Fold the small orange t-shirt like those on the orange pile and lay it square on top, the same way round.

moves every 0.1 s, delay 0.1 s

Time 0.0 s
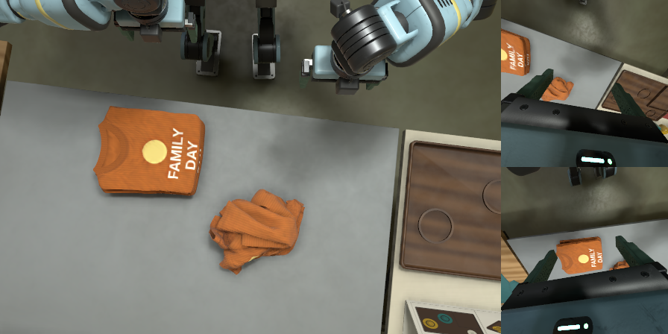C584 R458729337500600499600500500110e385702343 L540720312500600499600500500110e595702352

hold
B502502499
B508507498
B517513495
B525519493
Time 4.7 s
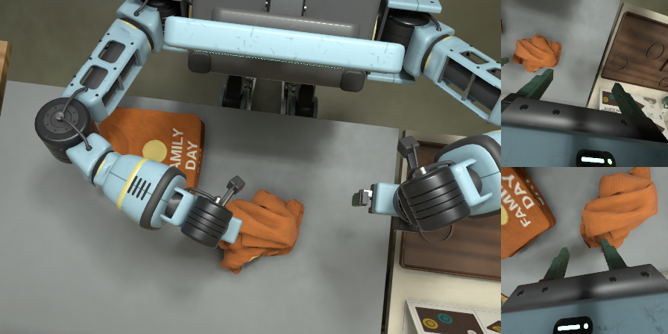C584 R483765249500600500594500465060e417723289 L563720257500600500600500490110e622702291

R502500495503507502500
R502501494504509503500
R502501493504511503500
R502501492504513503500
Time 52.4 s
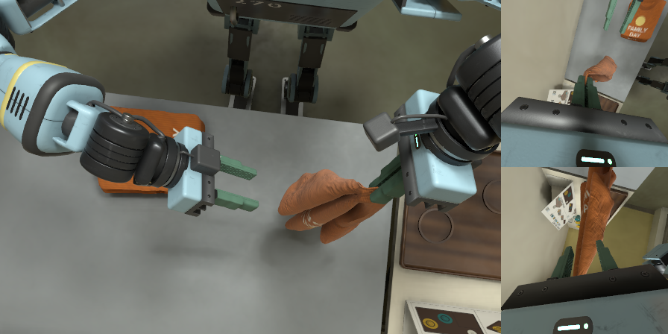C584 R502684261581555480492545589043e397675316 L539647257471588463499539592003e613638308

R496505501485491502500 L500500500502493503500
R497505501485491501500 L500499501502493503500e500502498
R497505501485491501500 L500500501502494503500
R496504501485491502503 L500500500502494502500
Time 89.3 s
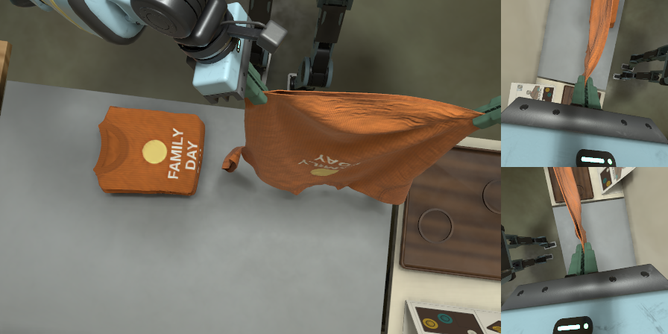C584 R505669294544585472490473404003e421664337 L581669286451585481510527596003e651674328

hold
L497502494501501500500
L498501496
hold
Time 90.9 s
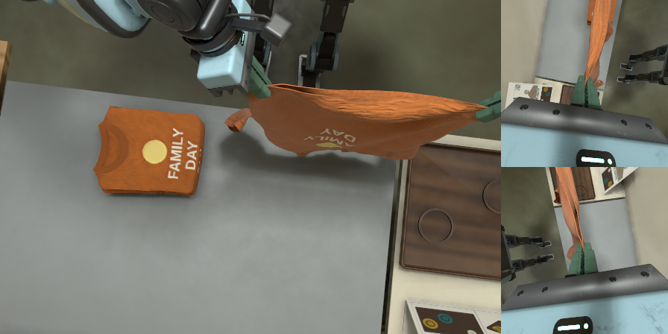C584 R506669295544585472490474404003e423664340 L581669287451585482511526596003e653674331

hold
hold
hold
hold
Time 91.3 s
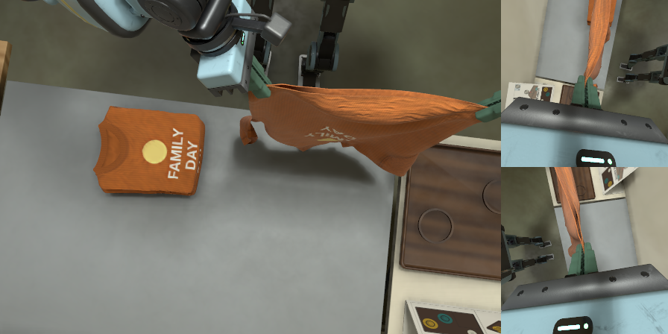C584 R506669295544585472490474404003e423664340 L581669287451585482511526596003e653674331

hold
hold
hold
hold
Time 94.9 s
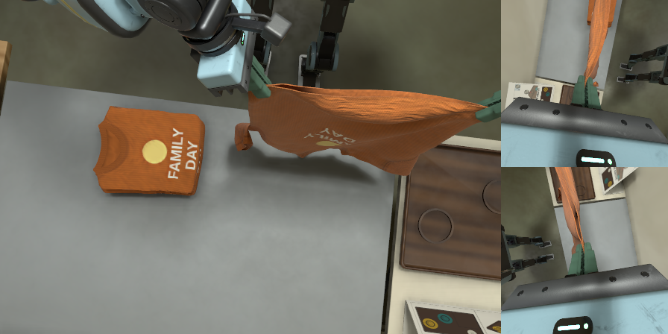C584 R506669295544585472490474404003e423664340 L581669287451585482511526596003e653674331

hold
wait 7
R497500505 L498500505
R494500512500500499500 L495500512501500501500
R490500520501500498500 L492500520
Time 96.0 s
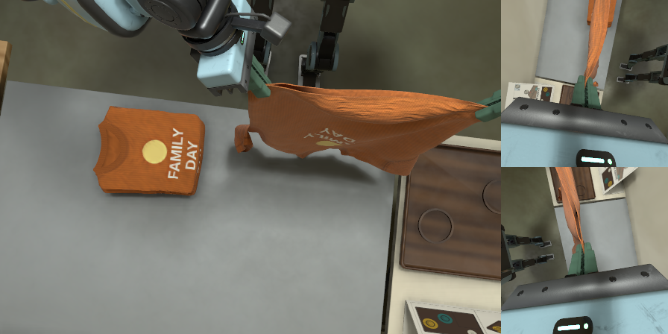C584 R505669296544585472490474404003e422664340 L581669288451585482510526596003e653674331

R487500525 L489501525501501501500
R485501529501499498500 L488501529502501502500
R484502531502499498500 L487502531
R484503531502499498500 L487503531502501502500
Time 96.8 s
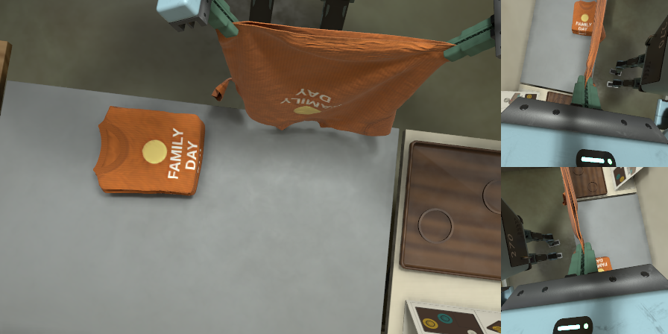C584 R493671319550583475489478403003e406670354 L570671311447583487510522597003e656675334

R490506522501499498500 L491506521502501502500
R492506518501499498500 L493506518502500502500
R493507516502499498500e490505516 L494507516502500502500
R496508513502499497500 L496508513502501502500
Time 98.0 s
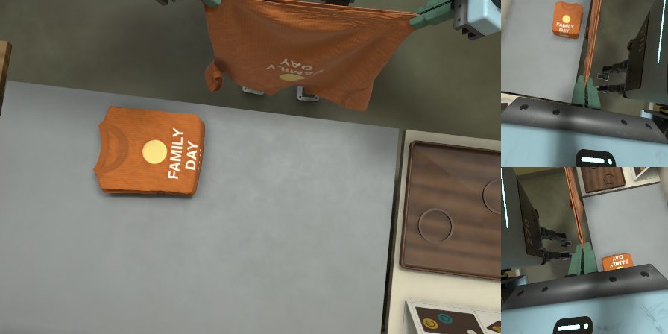C584 R486688336556581484490488401003e393682371 L564688328442581496510512599003e662682340

R500526503502500500500 L500526502
R500520501 L500520501501500499500
R500514500501500500500 L500514501
R499507500 L500507500501500500500
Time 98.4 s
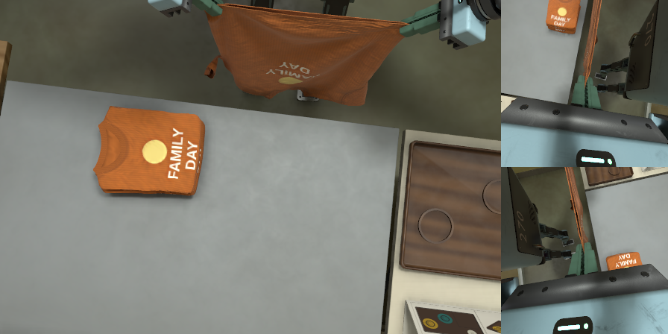C584 R486700337556582486490490401003e391687375 L564699329442582498510509599003e665686343

hold
hold
hold
hold
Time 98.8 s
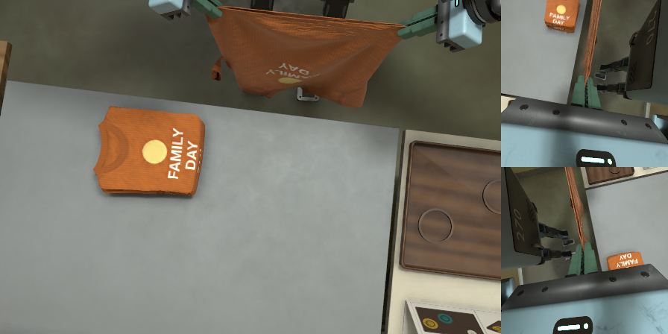C584 R486701337556582486489491401003e391688375 L564701329442582499510509599003e665687343

R500500500
hold
hold
hold
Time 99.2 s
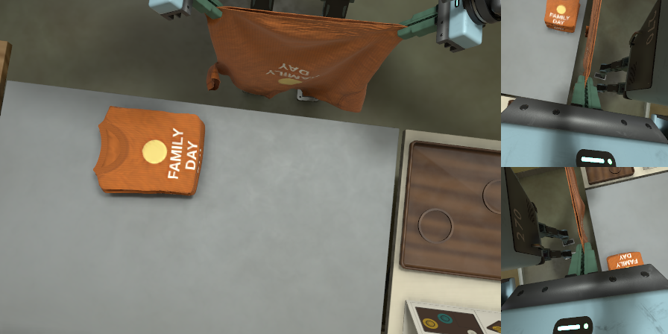C584 R486701337556582486489491401003e391688375 L564701329442582499510509599003e665687343

hold
hold
hold
hold
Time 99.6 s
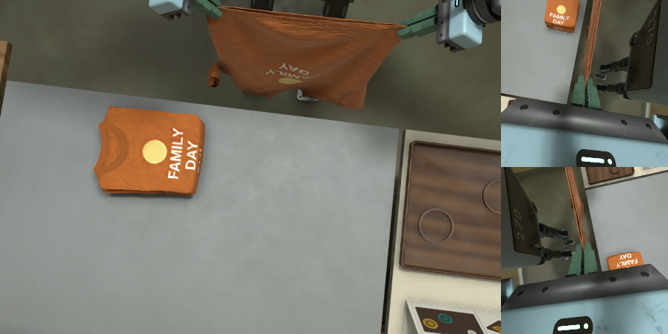C584 R486701337556582486489491401003e391688375 L564701329442582499510509599003e665687343

hold
hold
hold
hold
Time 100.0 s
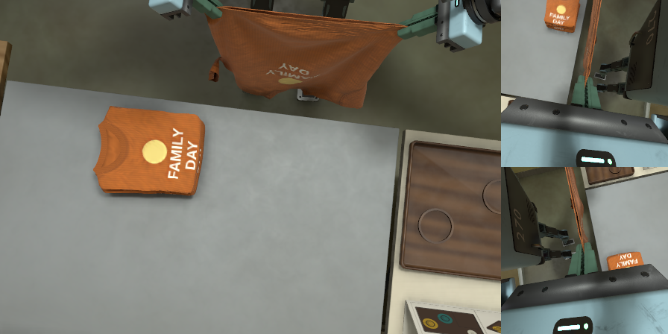C584 R486701337556582486489491401003e391688375 L564701329442582499510509599003e665687343

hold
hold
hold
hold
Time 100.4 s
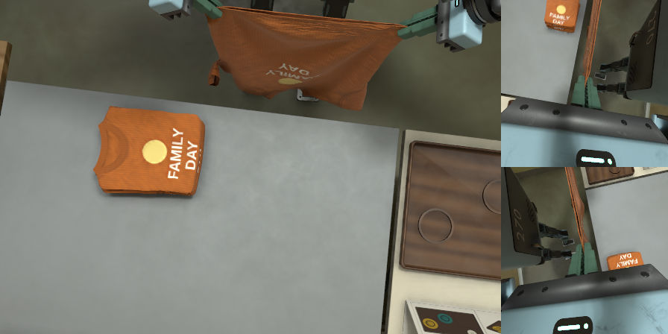C584 R486701337556582486489491401003e391688375 L564701329442582499510509599003e665687343

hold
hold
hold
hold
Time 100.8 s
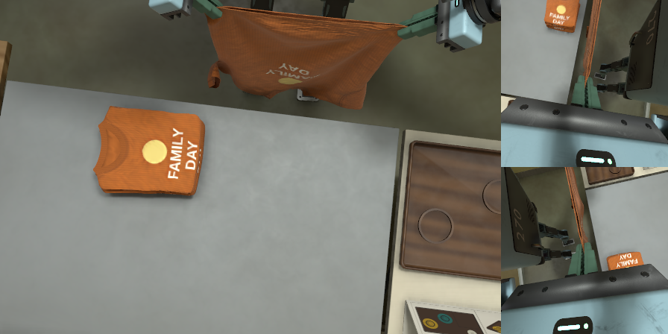C584 R486701337556582486489491401003e391688375 L564701329442582499510509599003e665687343

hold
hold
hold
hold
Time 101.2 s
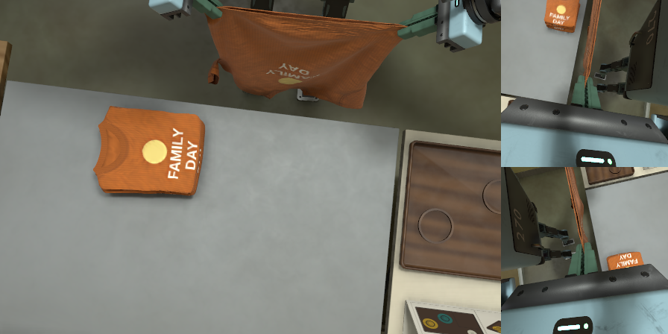C584 R486701337556582486489491401003e391688375 L564701329442582499510509599003e665687343

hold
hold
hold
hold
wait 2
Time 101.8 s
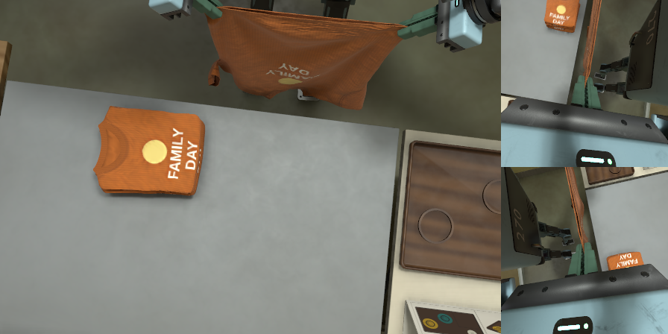C584 R486701337556582486489491401003e391688375 L564701329442582499510509599003e665687343

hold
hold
B505500500
B517501500
B532503500
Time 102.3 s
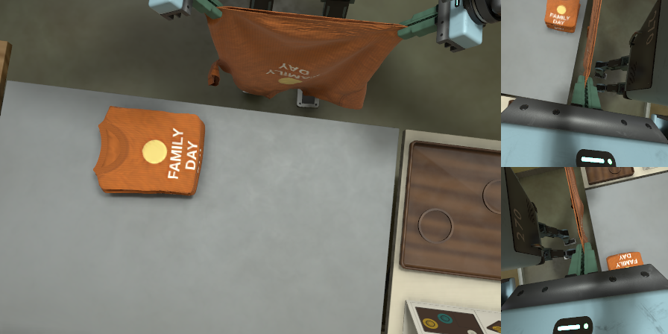C584 R486701337556582486489490401003e391688375 L564701329442581499510509599003e665687342

L500502494 B545504501
B553504501
B555504501
B550504500
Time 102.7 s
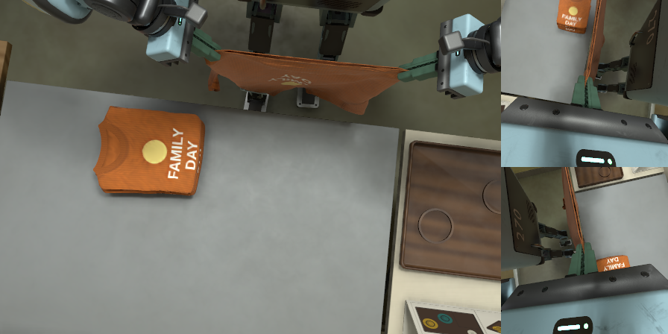C584 R485702315556582487490491401003e390688357 L564702307442581499510509599003e665687325

B541504500
B528503500
B513501501
hold
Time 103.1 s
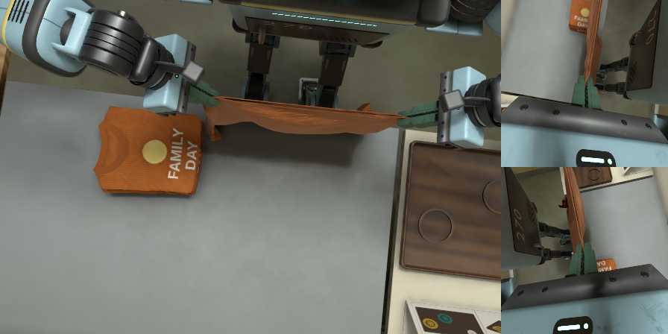C584 R485702298556582487490491401003e390688338 L563702290442582499510508599003e664687306

hold
hold
hold
hold
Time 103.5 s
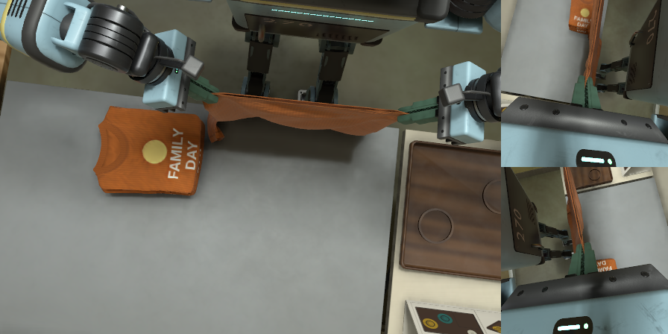C584 R485701300556582487490491401003e390688337 L563701292442582498510509599003e665687306

hold
hold
hold
hold
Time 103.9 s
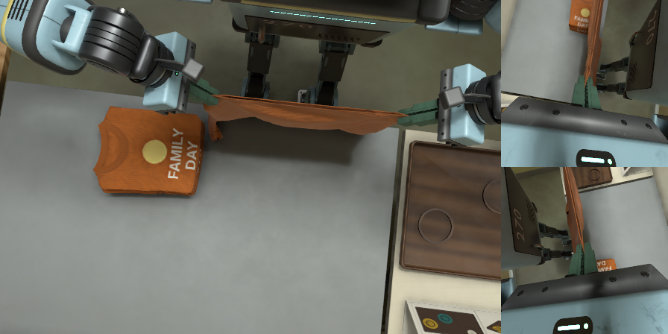C584 R485701300556582487490491401003e390688337 L563701292442582499510509599003e665687306

hold
hold
hold
hold
hold
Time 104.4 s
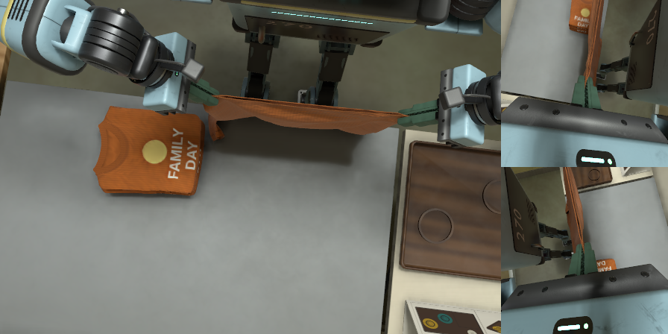C584 R485701299556582487490491401003e390688337 L563701292442582499510509599003e665687306

hold
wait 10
R500502497 L500502497
R500505494501500500500 L500505494501500500500
R500508491502500500500 L500508490502500500500
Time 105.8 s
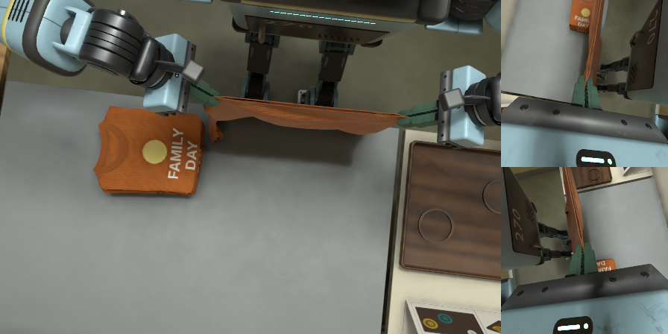C584 R485702299556582487490491401003e390688337 L563702291442582499510508599003e664687306

R500510488502500500500 L500509487502500500500
R500512485503500499500 L500511485502500500500
R501513484503500499500 L500513483503500499500
R501514483503500500500 L501513482503500499500
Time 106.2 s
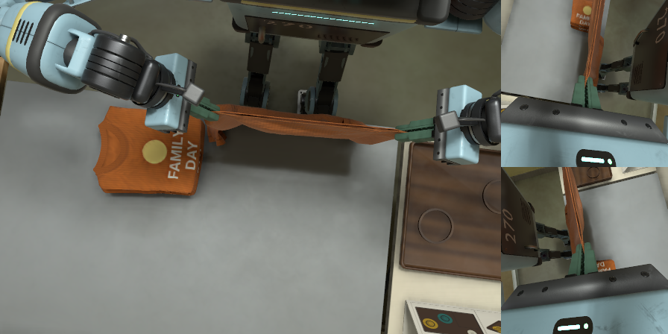C584 R485707293557582490490495401003e391690334 L563707285442582502510505599003e664689304

R501513483503500500500 L501513483503501500500
R502512483503500500500 L502513483503500500500
R502512483502500500500 L502512483
R504511483502500500500 L504511483502500499500
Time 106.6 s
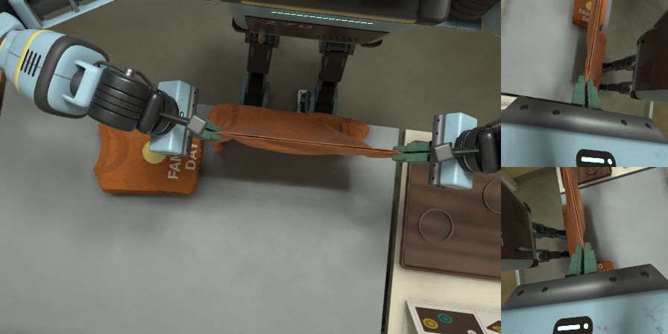C584 R486712285557582494490500400003e393693329 L564712277443582506510500599003e663693302

R506511483502501499500 L506511483
R509511483502500499500 L509511483502500500500
R511511483501500500500 L511510483502500500500
R512511484502500500500 L512510483502500500500
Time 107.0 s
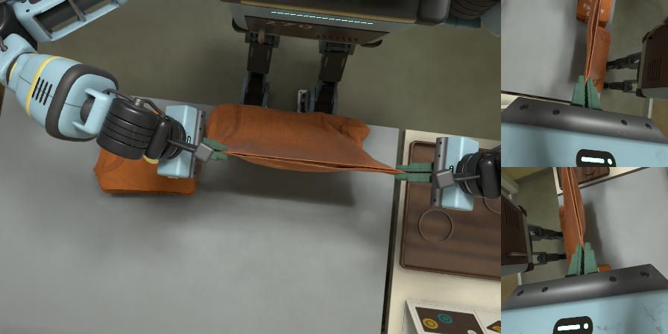C584 R489717278558582497490503401003e396695323 L567717270443582508510497599003e662695301

R512511484e510501484 L512510483502500500500
R511511484501500500500 L511511484
R510511484502500500500 L511511484501500499500
R510512484 L511512484502500499500
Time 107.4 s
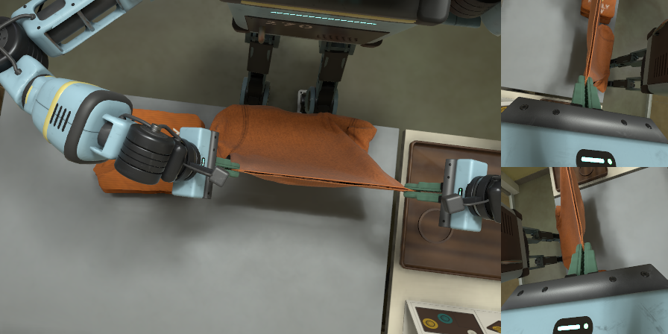C584 R494722271557582499490505401003e401697315 L573722263443582510511495599003e662697302

R510512485501501500500 L510512484502500500500e499501499
R510510486501501500500 L509511486
R508509488501500500500 L508509489501500500500
R506508492 L506507492
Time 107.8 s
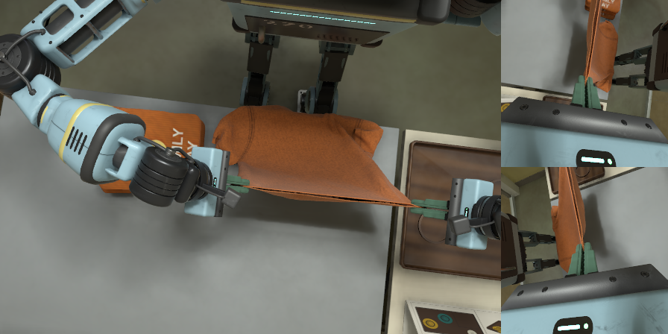C584 R499727264558582500490508401003e405699309 L577727256444582512511493599003e662698301

R504505495501500499500 L504505494
R502502497 L502502497
R500500499500500500500
hold
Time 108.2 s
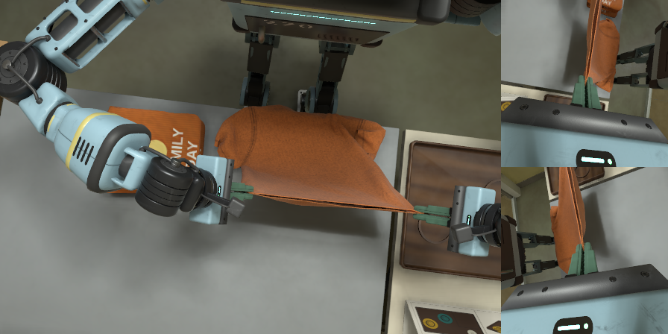C584 R500729262558581501490509401003e407700307 L579729254444582513511492599003e662699301

R500500500 L500500500
L500500500501500500500
hold
hold
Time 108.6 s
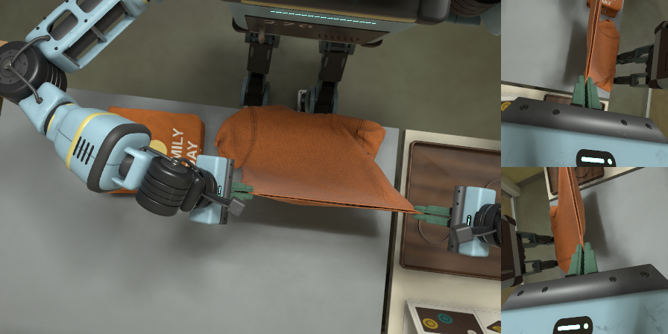C584 R500729262558582501490509401003e408700307 L579729254444582513511491599003e662699301

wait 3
R499503497 L499503497
R497506494 L497506493
R496510489 L495510488499500500500
R494513485499500500500 L494513485
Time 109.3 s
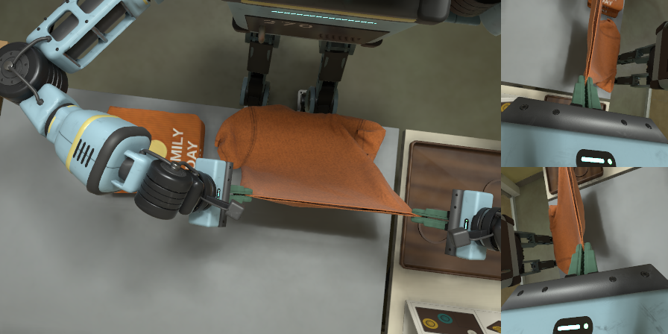C584 R500731260558582501490509401003e408701307 L578731252444582513511491599003e661700300

R493517482 L494517482499499500500
R493518480499501500500 L493519480
R493519479499501500500 L492519479499500500500
R492519479498500501500 L492518479
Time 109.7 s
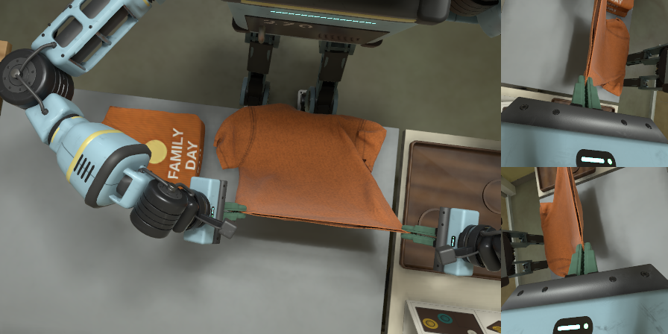C584 R497738252558582500489507401003e409704305 L575738244444582512510493599003e657703295

R492517481 L493517481499500500500
R494514484 L494514484
R496511488 L495511488499499500500
R497508492 L497508492499499500500
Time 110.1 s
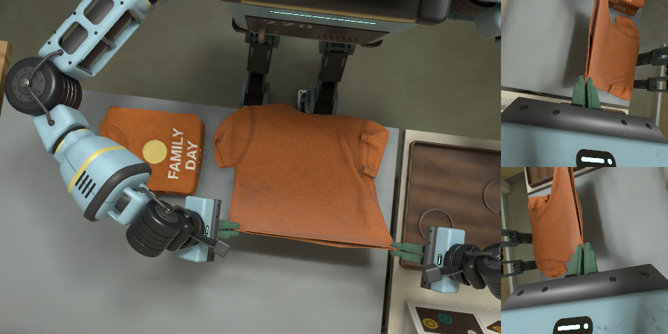C584 R494745244557582499490506401003e412708303 L572745236444582511510494599003e651706290

R498504496 L499504496
hold
R500499500499500500500
hold
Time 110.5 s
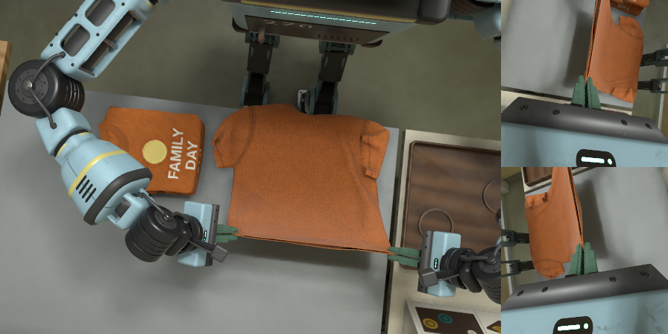C584 R493747242557582499490506401003e413709303 L571747234443582510510495599003e650707289

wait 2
R500500500
hold
L500500500
R500506500501500500500e500507499 L500506500e500507498
R500516500502500500500e499522497 L500516500501500500500e500522497
R500525501e498536495 L500525500502500500500e501535495
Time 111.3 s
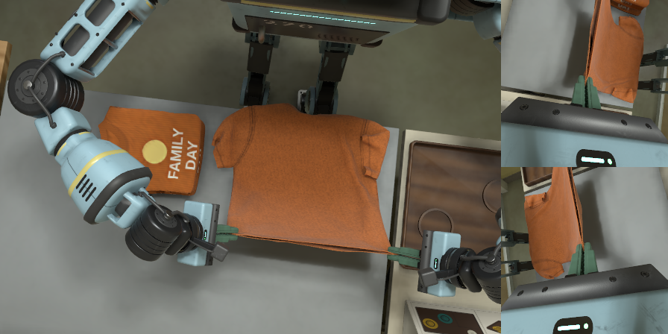C584 R493747242557582498490505401003e412709303 L571747234443582510510495599003e650708289

R501526500e497541495 L500526500e501540495
R500525500e498540496 L500524500e501539497
R500520500e498534497 L500519500e501533497
R500517500e498530497 L500518500e501530497
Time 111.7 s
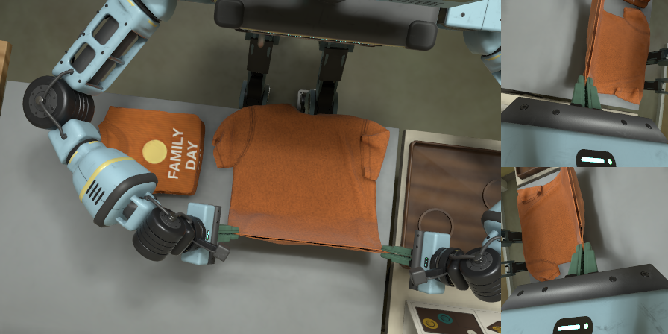C584 R494760243557582500490507401003e412727301 L571759234444582511510493599003e650725287

R500516500e499529497 L500517500e500529497
R500517500e499528497 L500517500e500529498
R500516499e500527497 L500515500e499528497
R500514499499500500500e500527497 L500514500499501500500e499528497
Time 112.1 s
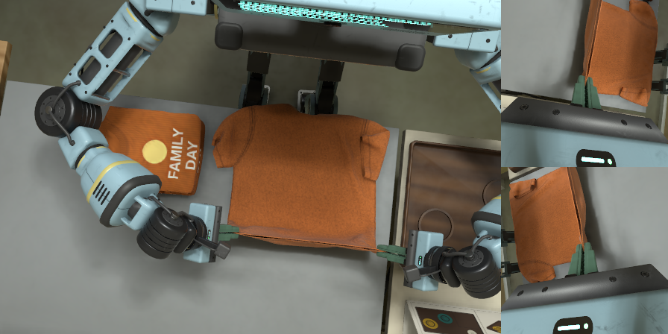C584 R493768243557582499489507401003e411740300 L571768234444582511510493599003e651738286

R501510500e501526497 L500510499e499526497
R500503500e502517498 L499503499499500500500e498517498
Le499506500
hold
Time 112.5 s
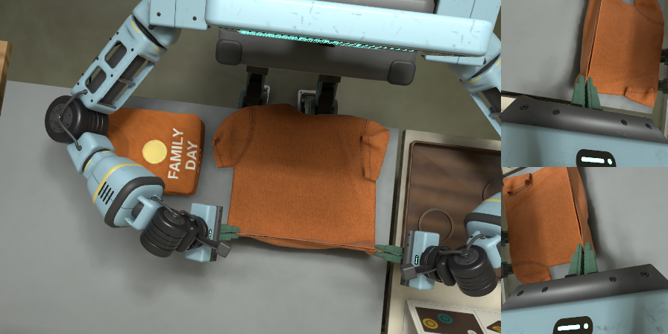C584 R493772243557582499489506401003e412750298 L571772234444582510510495599003e650748285

R501502500500500500500
hold
hold
hold
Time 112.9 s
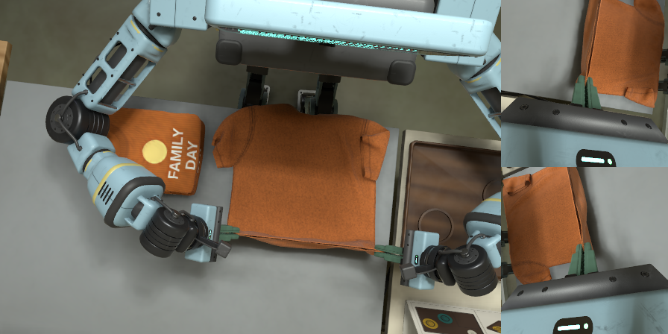C584 R494771242557582498489505401003e412750298 L571771234444582510510495599003e650748285

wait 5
R499502497 L500502497
R498504494 L498503494
R496506490 L497505490501500500500
R495507486501500500500 L496507486
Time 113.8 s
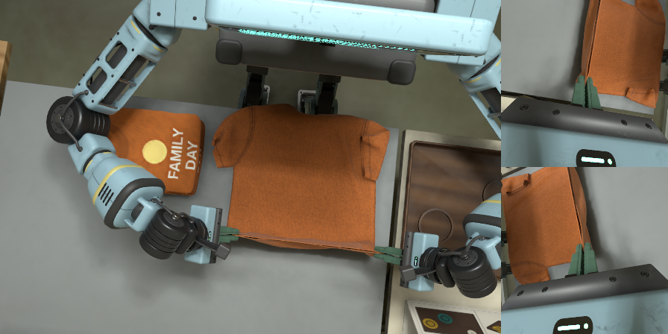C584 R493772241557582498489505401003e412750298 L571772233444582510510495599003e649749284

R495509484 L495509484
R495510482501500500500 L495510482501500500500
R495512482 L495511482
R495513483501500500500 L495513483501500500500
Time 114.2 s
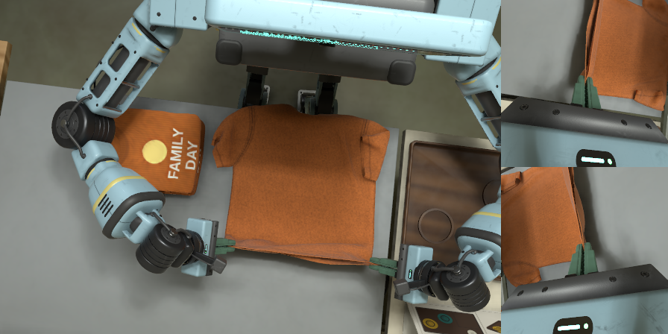C584 R491776234557582500489507401003e415751295 L569776226444582511510493599003e644750280

R496513485 L496513484501500500500
R496513485501500500500 L496513485501500500500
R497514486 L497514486501500500500
R497515486501500500500 L497515486501500500500
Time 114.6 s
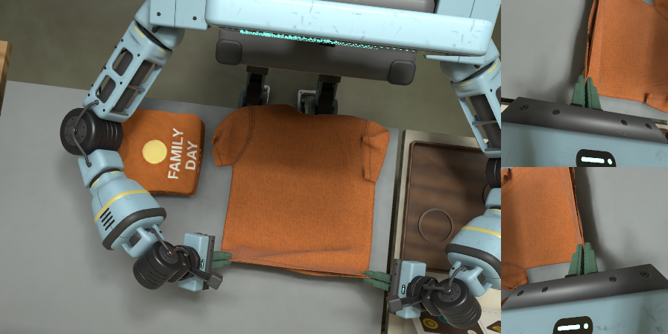C584 R489781227558582501490508401003e419752293 L567781219443581513510491599003e638752276

R498516487501500499500 L498516487502500500500
R497517488502500499500 L498517488
R498518489502500500500 L498518489502500499500
R498518489 L498518489
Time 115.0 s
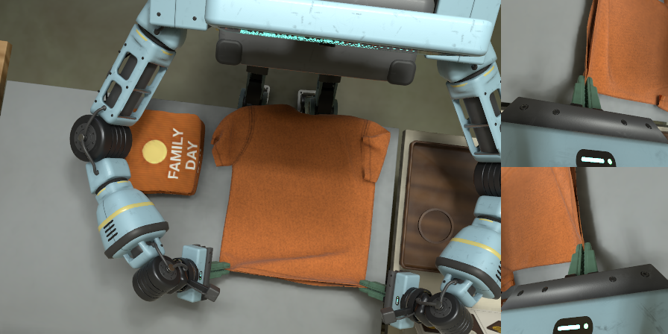C584 R488788221559581503490511401003e424753290 L566788213443581515511489599003e632753273

R498517491501501500500 L498517490501500500500
R498516493502501500500 L499515492501500500500
R500512495 L499512495
R500508496 L500508497501499499500
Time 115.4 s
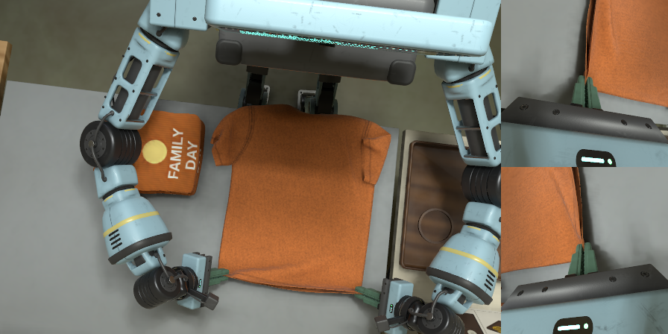C584 R487796217559581505489513401003e428755288 L566796209444581517511487599003e626754271

R500505498 L500505498
L500501499500500500500
L500500500
hold
